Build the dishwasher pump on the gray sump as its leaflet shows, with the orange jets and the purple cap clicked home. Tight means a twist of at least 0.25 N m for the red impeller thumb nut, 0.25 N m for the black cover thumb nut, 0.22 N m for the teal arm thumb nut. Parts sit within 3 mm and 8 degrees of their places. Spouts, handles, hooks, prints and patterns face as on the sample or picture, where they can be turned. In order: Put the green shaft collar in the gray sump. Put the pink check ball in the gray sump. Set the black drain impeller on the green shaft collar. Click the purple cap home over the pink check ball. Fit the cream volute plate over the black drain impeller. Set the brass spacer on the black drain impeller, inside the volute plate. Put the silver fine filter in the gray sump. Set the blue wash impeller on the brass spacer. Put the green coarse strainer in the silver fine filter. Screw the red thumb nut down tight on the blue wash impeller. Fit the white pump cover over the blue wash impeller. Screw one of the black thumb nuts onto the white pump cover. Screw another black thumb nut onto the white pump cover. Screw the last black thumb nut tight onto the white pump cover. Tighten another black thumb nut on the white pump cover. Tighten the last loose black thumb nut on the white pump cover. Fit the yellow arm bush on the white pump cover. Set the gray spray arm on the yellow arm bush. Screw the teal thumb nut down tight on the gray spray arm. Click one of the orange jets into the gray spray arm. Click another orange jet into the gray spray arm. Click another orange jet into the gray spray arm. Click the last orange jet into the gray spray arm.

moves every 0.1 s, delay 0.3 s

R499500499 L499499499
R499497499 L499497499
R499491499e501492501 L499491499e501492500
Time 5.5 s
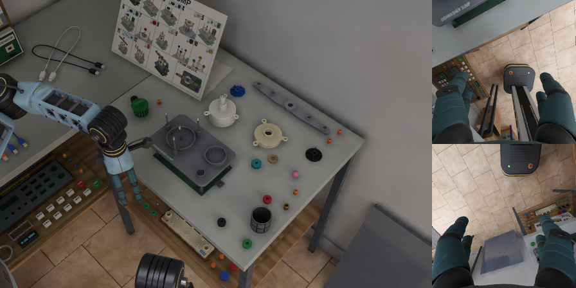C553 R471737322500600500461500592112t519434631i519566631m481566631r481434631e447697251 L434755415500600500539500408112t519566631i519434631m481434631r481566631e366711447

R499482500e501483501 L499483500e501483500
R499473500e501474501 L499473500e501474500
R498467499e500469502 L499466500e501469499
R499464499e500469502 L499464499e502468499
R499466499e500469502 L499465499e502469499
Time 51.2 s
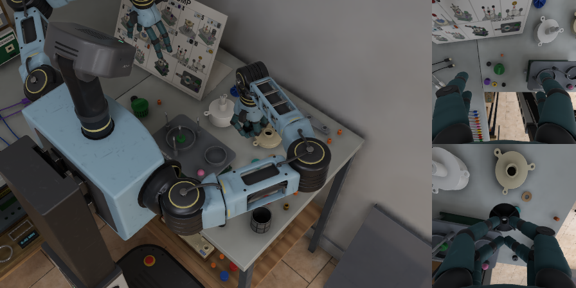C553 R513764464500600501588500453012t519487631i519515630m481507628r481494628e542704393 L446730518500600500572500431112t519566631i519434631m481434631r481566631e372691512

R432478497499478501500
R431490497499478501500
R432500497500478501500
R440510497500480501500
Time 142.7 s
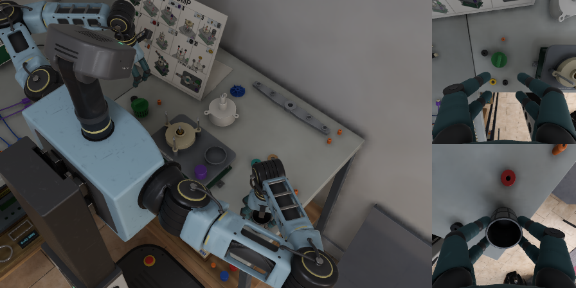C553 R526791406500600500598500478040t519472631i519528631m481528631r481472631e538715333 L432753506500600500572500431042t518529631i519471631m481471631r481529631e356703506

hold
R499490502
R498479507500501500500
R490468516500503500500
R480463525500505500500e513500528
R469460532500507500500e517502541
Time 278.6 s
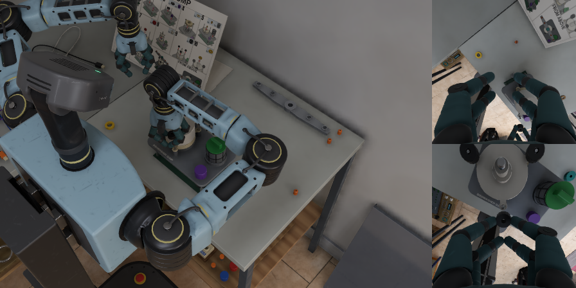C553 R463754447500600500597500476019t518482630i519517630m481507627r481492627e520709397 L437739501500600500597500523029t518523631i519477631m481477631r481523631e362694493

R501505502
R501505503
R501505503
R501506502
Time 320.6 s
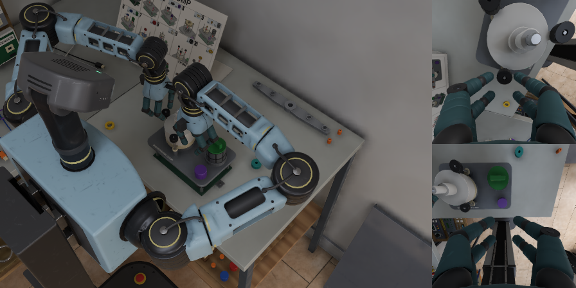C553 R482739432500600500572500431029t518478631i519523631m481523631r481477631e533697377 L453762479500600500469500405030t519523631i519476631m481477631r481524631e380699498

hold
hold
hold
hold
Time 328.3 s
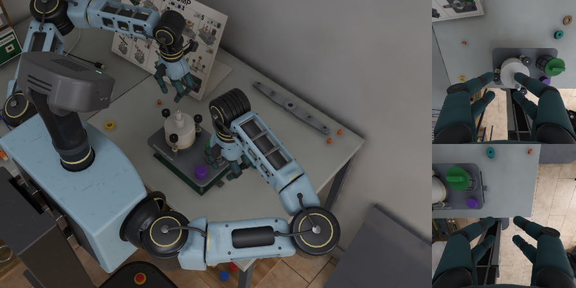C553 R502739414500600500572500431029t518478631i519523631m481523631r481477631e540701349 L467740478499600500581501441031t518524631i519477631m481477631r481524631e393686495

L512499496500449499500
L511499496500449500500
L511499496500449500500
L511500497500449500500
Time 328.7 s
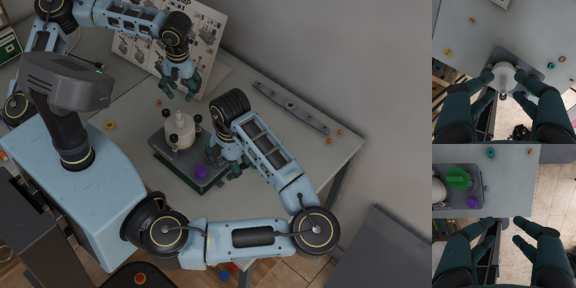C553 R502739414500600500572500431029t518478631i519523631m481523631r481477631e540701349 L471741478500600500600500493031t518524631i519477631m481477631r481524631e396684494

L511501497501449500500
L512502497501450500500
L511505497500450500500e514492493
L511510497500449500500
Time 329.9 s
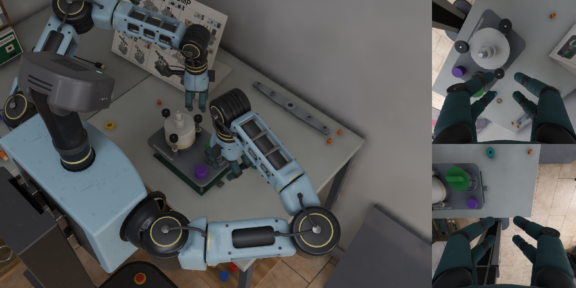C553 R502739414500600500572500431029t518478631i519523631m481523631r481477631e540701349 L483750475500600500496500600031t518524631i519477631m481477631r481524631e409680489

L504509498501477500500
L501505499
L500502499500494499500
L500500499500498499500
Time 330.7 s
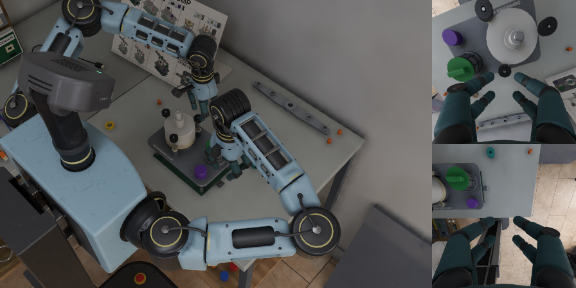C553 R502739413500600500572500431029t518478631i519523631m481523631r481477631e540701349 L486756474500600500453500588031t518524631i519477631m481477631r481524631e413681487

L498500500
R498499500
hold
L498499500
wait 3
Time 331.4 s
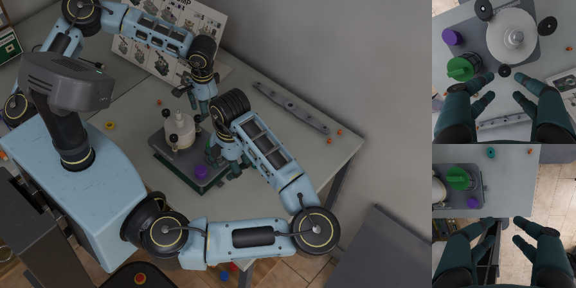C553 R502739414500600500572500431029t518478631i519523631m481523631r481477631e540701350 L486756474500600500453500588031t518524631i519477631m481477631r481524631e413681487

L499506500
L499513500
L499517500
L498517500500498500500r500499500
L497511501500489500500t500496499i500505499m500506499r500494499
L496505502500479500500t501500500i500500501m500500501r500499500e501497498
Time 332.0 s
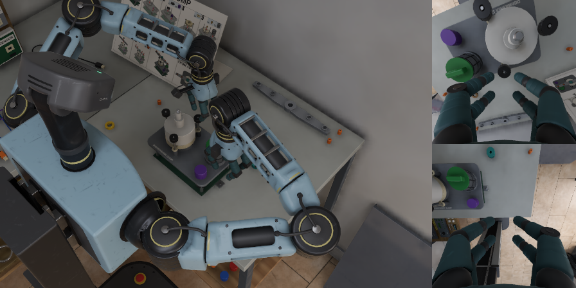C553 R502739414500600500572500431029t518478631i519523631m481523631r481477631e540701350 L486758474500600500453500588031t518524631i519477631m481477631r481524631e413682488

L495501503500471500500t500497500i500505499m500505499r500495499
L495500503500469500500t500501501i500498501m500498501r500502501
L496501502500476500500m500498500
L498500501
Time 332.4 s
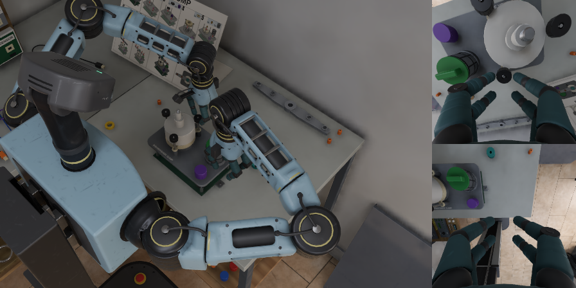C553 R502739414500600500572500431029t518478631i519523631m481523631r481477631e540701350 L486762475500600500445500584027t519522630i519479631m481479631r481521631e414683488

Li500499500r500502500
hold
hold
hold
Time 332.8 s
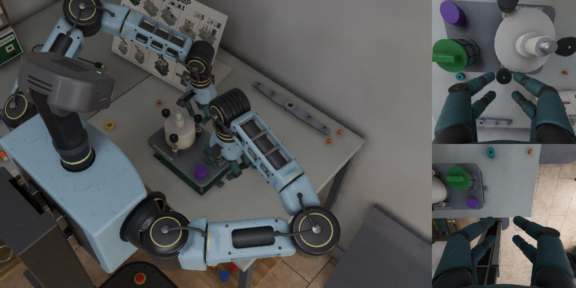C553 R502739414500600500572500431029t518478631i519523631m481523631r481477631e540701350 L485762476500600500424500565029t519523631i519477631m481477631r481522631e413681487

Lt500489500i500511500m500512500r500488500
Lt500491497i500512496m500512496r500488496
Lt500480492i500529487m500528487r500471487
Lt500472484i500540473m500537475r500463474
L500499499500504500500t500470482i500543469m500533475r500467474
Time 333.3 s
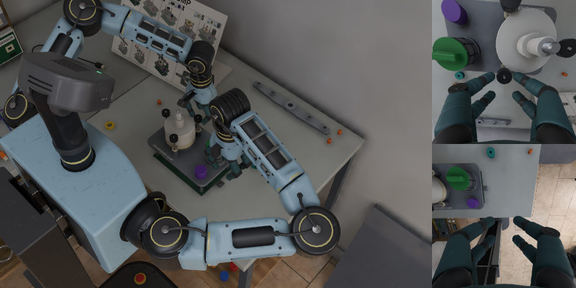C553 R502739414500600500572500431029t518478631i519523631m481523631r481477631e540701350 L485762476500600500423500564021t519519632i519481631m481482631r481518631e413681487

L500499498500511500500t500469482i500544468m500529478r500470477
L501499497500518500500
R499500499 L502499496500522500500t499470483
L502499496500524500500m500529478
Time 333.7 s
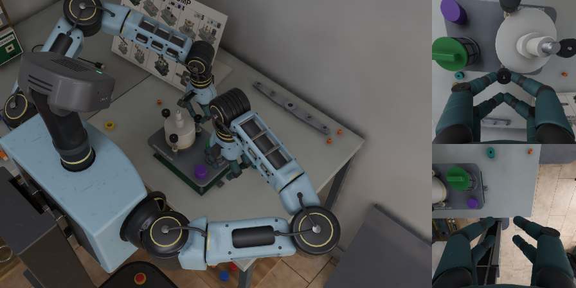C553 R502739414500600500572500431029t518478631i519523631m481523631r481477631e540701350 L485762476500600500424500566017t519516630i519483630m481495625r481505625e413681487

L501499496500525500500
L501499496500525500500
L501499495500525500500
L501499495500525500500
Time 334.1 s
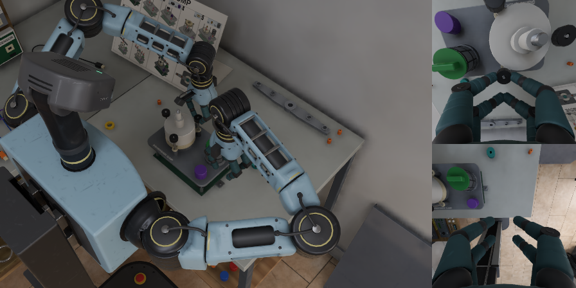C553 R502739414500600500572500431029t518478631i519523631m481523631r481477631e540701350 L485762475500600500441500581017t519516630i519483630m481495625r481504626e414682487

L500499495500525500500
L500499495500524500500
L500499495500524500500
L500499495500524500500
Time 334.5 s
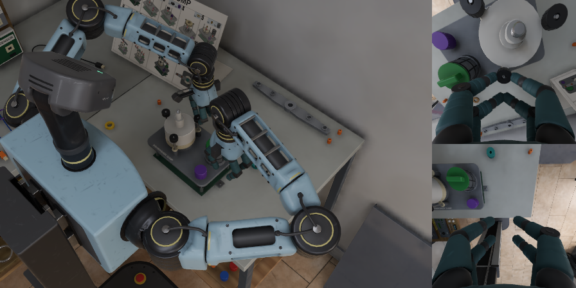C553 R502739414500600500572500431029t518478631i519523631m481523631r481477631e540701350 L486762474500600500462500593017t519516630i519483630m481495626r481504626e414683488

L499499495500525500500
L499499495500525500500
L499499495500525500500
L498499495500522500500
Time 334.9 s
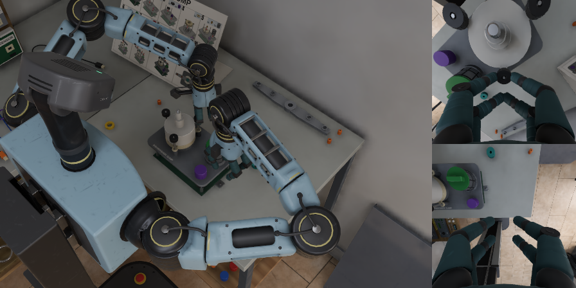C553 R502739414500600500572500431029t518478631i519523631m481523631r481477631e540701350 L486762473500600500490500600016t519516630i519483630m481495626r481504626e415685488

L498499496500518500500
L498499497500513500500
L499499497500511500500
L499499498501509500500
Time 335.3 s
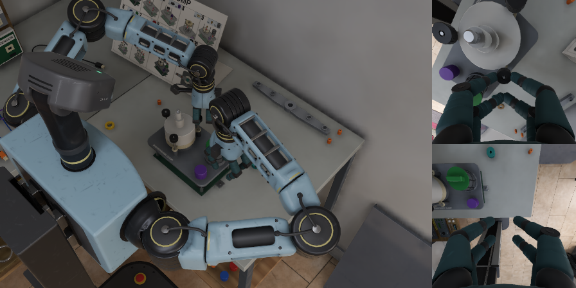C553 R502739414500600500572500431029t518478631i519523631m481523631r481477631e540701350 L486762471500600500516501599016t519516630i519484630m481495626r481504626e415686488

L499499498501509500500
L499498498500509499500
L498498498500509499500
L498499498500509500500
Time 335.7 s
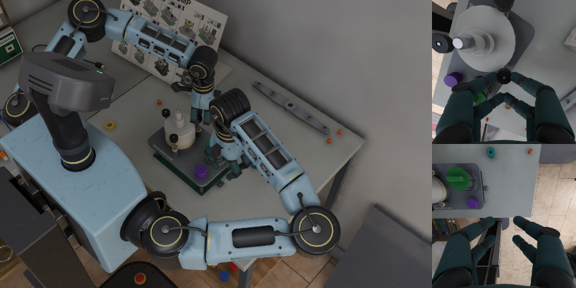C553 R502739414500600500572500431029t518478631i519523631m481523631r481477631e540701350 L486762471499600500527500596016t520516630i519483630m481495626r481504626e415686488

L498499498500509500500
L498499498500510500500
L498499498500510500500
L498499498500510500500
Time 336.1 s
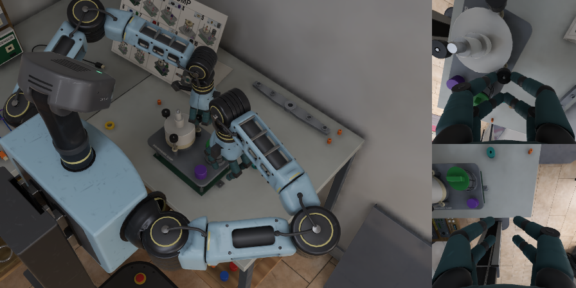C553 R502739414500600500572500431029t518478631i519523631m481523631r481477631e540701350 L486762471500600500535500594016t520516630i519483630m481495626r481504626e414687489

L498499498500509500500
L498499498500509500500t499471484i501544467
L498499498500509500500
L498499498501510500500i501544467e501498499
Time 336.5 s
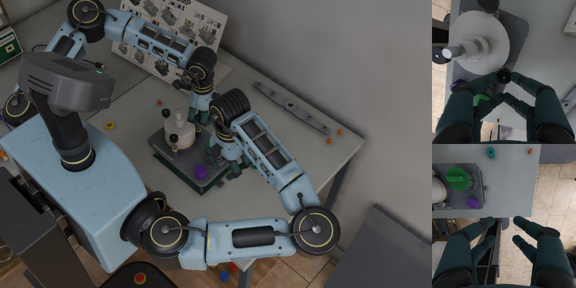C553 R502739414500600500572500431029t518478631i519523631m481523631r481477631e540701350 L486762470500600500543500590016t520516630i519483630m481495626r481504626e414687489

L499499500500498500500i501544467
Li502544467
Lt497470484i502544467
Li502544467
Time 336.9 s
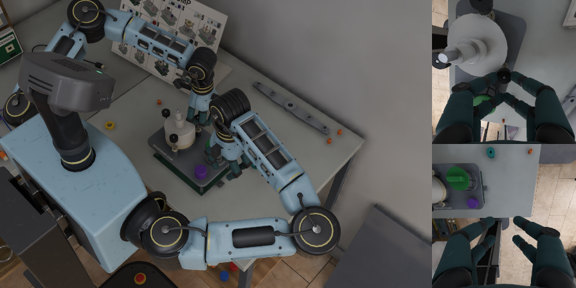C553 R502739414500600500572500431029t518478631i519523631m481523631r481477631e540701350 L486762470500600500551500586016t521516630i519483630m481495626r481504626e414687489

Li502544467
Lt499483492i501528485m500518489r500482489
Lt501498499i500503499m500502499r500498499
Lt501502500i500498500m500498500r500502500
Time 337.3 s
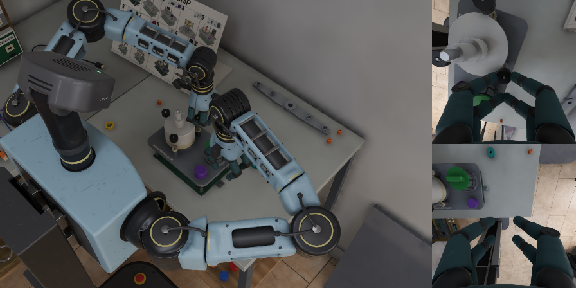C553 R502739414500600500572500431029t518478631i519523631m481523631r481477631e540701350 L486762470500600499545501589016t519516630i519483630m481495626r481504626e414686489

Lt500504500i500496500m500496500r500504500
hold
hold
Lm500494502r500507502
Lt499501500i500499500m500491503r500510503
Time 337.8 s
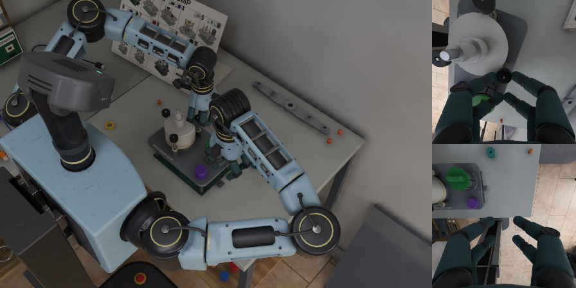C553 R502739414500600500572500431029t518478631i519523631m481523631r481477631e540701350 L486762470500600499546501589024t520520630i519480631m481492626r481508626e414686489

L499499499t499501501m500490504r500511504
L499497499t499501501i500499500m500492503r500508503
L499495499t500501501m500494502r500506502
hold
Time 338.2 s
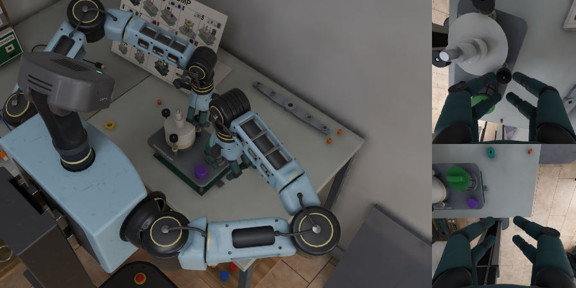C553 R502739414500600500572500431029t518478631i519523631m481523631r481477631e540701350 L486762470500600499546501589026t519521630i519479631m481485628r481515628e414686489

hold
hold
hold
L498489500
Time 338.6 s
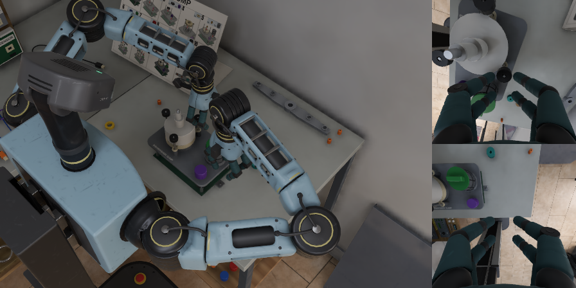C553 R502739414500600500572500431029t518478631i519523631m481523631r481477631e540701350 L486761470500600499546501589028t519523631i519478631m481478631r481522631e414686489

L498477500t500506500i500494500m500494500r500506500
L497461500
L494451501
L485451503
L474459506500501500500
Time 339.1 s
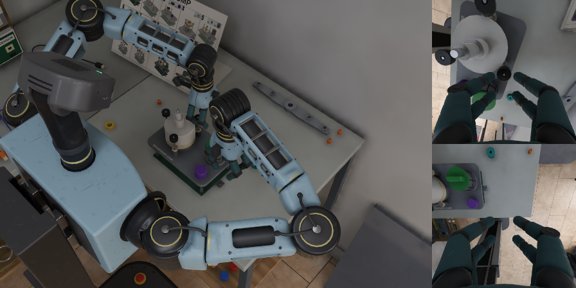C553 R502739414500600500572500431029t518478631i519523631m481523631r481477631e540701350 L486757470500600500546500589034t519526631i519475631m481476631r481525631e413684489

L458473511
L446485515500502500500
L438496518
L435505518500502501500
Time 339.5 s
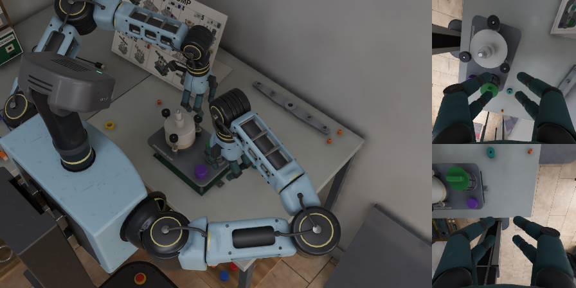C553 R502739413500600500572500431029t518478631i519523631m481523631r481477631e540701350 L481743471501600500547500588040t519529631i519472631m481472631r481528631e405679490

L438518517
L442531515500502501500
L446542514
L448549514
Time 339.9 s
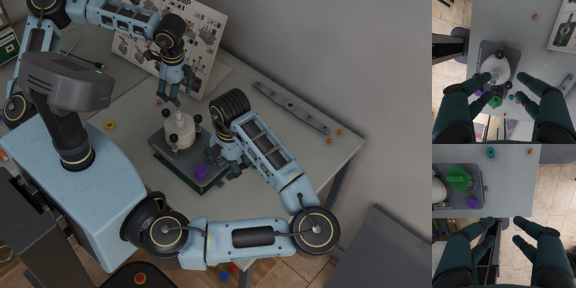C553 R502739414500600500572500431029t518478631i519523631m481523631r481477631e540701350 L463741477501600500548500587040t519529631i519472631m481472631r481528631e385681494

L448551514500501501500
L449552513
L449552512500502501500
L449552512
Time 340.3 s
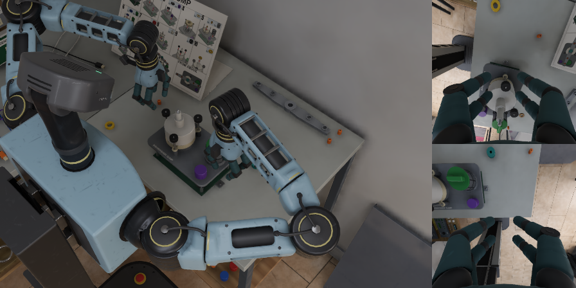C553 R502739414500600500572500431029t518478631i519523631m481523631r481477631e540701350 L446754482501600500550500587040t519529631i519472631m481472631r481528631e368691494

L449552512501502500500
L450551513
L452549512
L456544511501501501500
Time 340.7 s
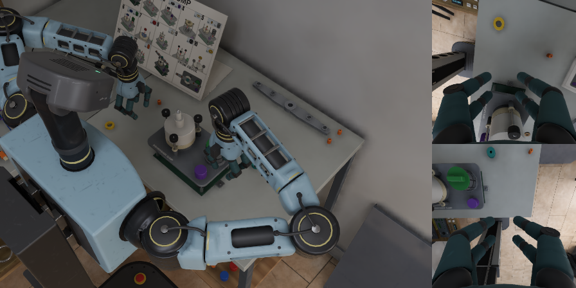C553 R502739414500600500572500431029t518478631i519523631m481523631r481477631e540701350 L430771487501600499551500586040t519529631i519472631m481472631r481528631e353702490

L464535509
L474526506
L485515504
hold
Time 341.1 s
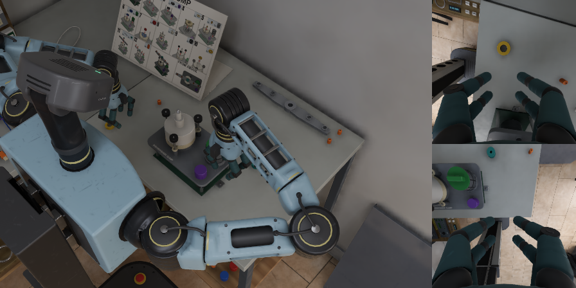C553 R501739414500600500572500431029t518478631i519523631m481523631r481477631e540701350 L415786491501600500552500585040t519529631i519472631m481472631r481528631e341710482

L497502500
hold
hold
hold
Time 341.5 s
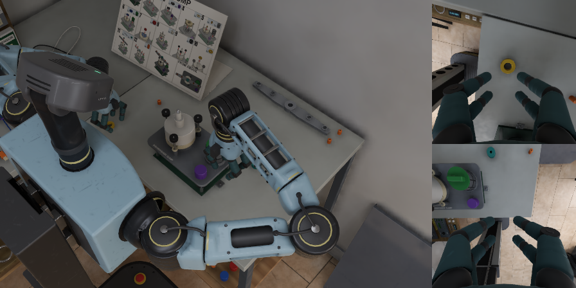C553 R502739414500600500572500431029t518478631i519523631m481523631r481477631e540701350 L410792493500600500553500585040t519529631i519472631m481472631r481528631e339711480

L500499499
hold
L501499499
hold
L501499499
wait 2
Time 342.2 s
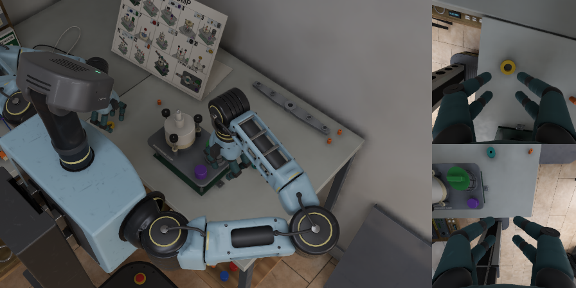C553 R502739414500600500572500431029t518478631i519523631m481523631r481477631e540701350 L410792493500600500552500585040t519529631i519472631m481472631r481528631e339711480

L500506502
L500512504
L500518505
L500520504
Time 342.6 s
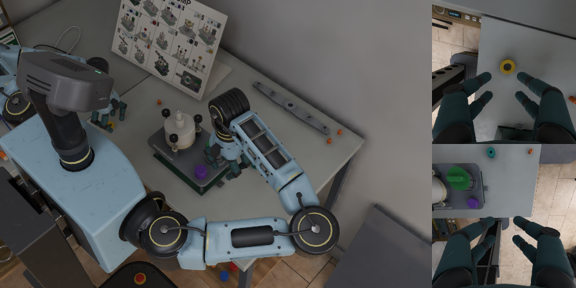C553 R502739414500600500572500431029t518478631i519523631m481523631r481477631e540701350 L410792493500600500552500585040t519529631i519472631m481472631r481528631e339711481

L500518503
L500516500
hold
L500505499
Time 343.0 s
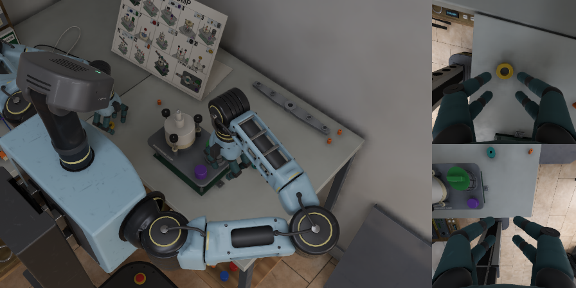C553 R502739414500600500572500431029t518478631i519523631m481523631r481477631e540701350 L410798495500600500552500585040t519529631i519472631m481472631r481528631e342710483

hold
Lt500495500i500505500m500504500r500495500
Li500509500
Li500504500m500504500
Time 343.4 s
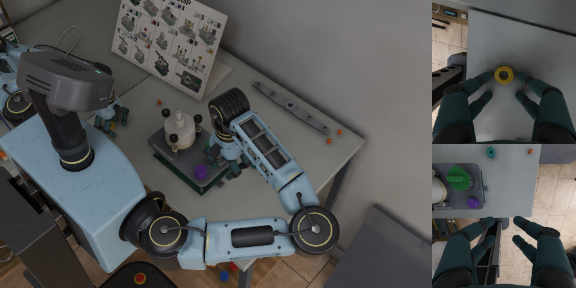C553 R502739414500600500572500431029t518478631i519523631m481523631r481477631e540701350 L410800495500600500553500585040t519528631i519472631m481472631r481528631e343710484

Lt500495500i500504500m500504500r500495500
Lt500495500i500504500m500504500r500495500
Lt500495500m500504500
Lt500499500i500501500m500500501r500499500
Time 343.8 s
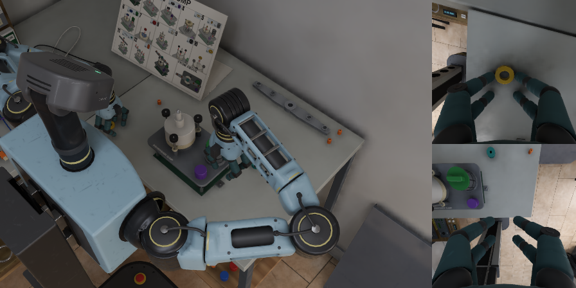C553 R502739414500600500572500431029t518478631i519523631m481523631r481477631e540701350 L410800495500600500553500585030t519524631i519478631m481476631r481523631e343710484

Lt500498499i500503499m500501499r500498499
hold
Lm500501499
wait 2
L500494499
L500490499
L500489499
hold
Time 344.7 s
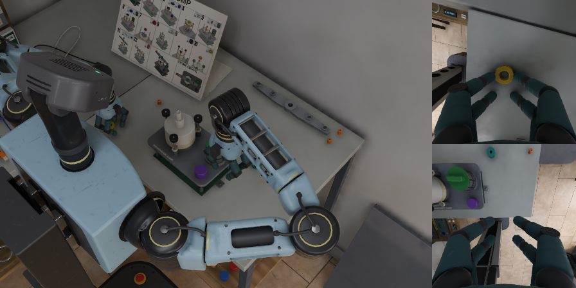C553 R502739414500600500572500431029t518478631i519523631m481523631r481477631e540701350 L410800495500600500553500585028t519522631i519478631m481480630r481518630e343710484

hold
hold
hold
L501489498500501500500
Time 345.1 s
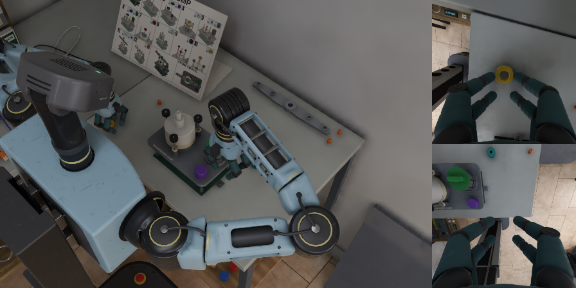C553 R502739414500600500572500431029t518478631i519523631m481523631r481477631e540701350 L410798495500600500552500585028t519522631i519478631m481480630r481518630e342710483

L504479497500502500500
L512465492500505500500
L522456487500508500500
L531450482500511500500
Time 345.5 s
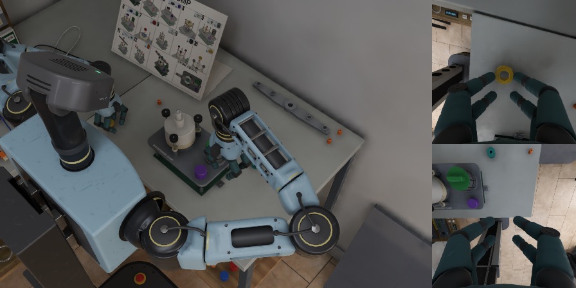C553 R502739414500600500572500431029t518478631i519523631m481523631r481477631e540701350 L411795495500600500553500585028t519522631i519478631m481480630r481518630e341710482

L538447479500513500500
L541445478500514500500
L542445477500515500500
L541444476500515500500
